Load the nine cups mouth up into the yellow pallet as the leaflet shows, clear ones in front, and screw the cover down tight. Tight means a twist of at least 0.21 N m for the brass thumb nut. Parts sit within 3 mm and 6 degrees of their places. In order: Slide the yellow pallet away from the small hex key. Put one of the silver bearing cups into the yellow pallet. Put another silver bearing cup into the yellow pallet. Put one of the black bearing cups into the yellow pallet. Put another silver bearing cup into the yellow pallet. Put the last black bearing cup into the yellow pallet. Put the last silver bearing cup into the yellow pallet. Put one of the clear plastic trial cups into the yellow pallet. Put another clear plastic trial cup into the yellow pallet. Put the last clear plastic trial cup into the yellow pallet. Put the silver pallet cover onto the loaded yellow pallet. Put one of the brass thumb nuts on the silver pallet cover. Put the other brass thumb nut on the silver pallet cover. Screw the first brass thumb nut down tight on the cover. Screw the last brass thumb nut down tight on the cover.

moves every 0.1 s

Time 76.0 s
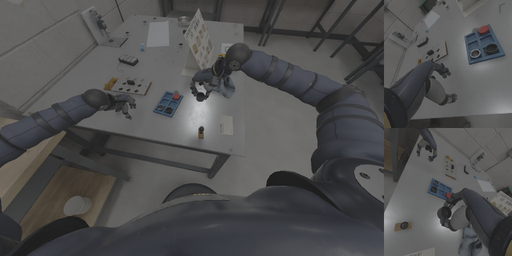C559 R508602356500600501416500555032t515523625i524569626m506569625r490543556l478542551e602567314 L421628351501600499505499400054t515487625i524419626m506419626r490460566l479461559e372569264

R480450498499515500500e477478521 L454501527501504500500
R480450498499515500500 L453503527501504501500
R480451498500515500500 L454506527500504500500
R481453498500514500500 L458510525500504500500
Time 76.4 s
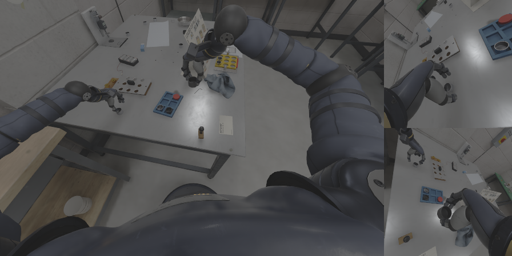C559 R498578355500600500433500574032t516523625i524569626m506569625r490543556l478542551e592558323 L399630364501600499498499400054t515487625i524419626m506419626r490460566l479461559e372567264

R483457498500513500500 L464513522501504500500
R488468498500510500500 L477515514
R492480499500506500500 L489514506
R497491500 L497509501
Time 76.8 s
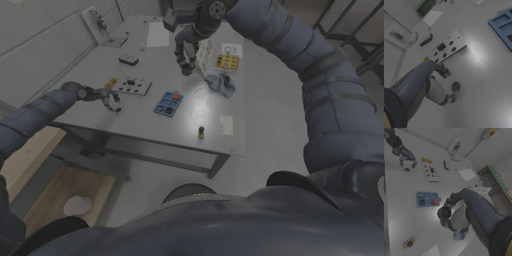C559 R494566354500600500443500582032t516523625i524569626m506569625r490543556l478542551e583550328 L390636369501600500495500400054t515487625i524419626m506419626r490460566l479461559e375570268

R500497500
hold
hold
L500505500500500501500
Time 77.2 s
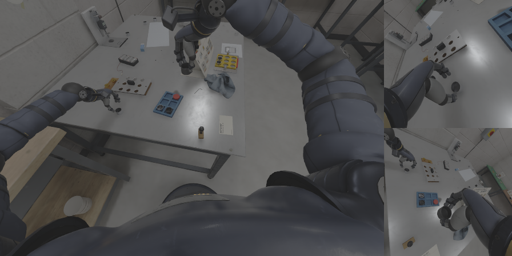C559 R494566354500600500443500582032t516523625i524569626m506569625r490543556l478542551e582549328 L390636369501600500495500400054t515487625i524419626m506419626r490460566l479461559e375570268

L500511500
L500517499e503503503
L499520499500500501500
L499518500
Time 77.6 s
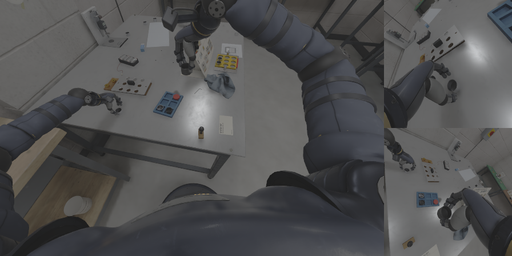C559 R494566354500600500443500582032t516523625i524569626m506569625r490543556l478542551e582549328 L390644369499600500495500400054t515487625i524419626m506419626r490460566l479461559e376572269

L500514500
L500507500
hold
hold
Lt500495500i500504500m500505500
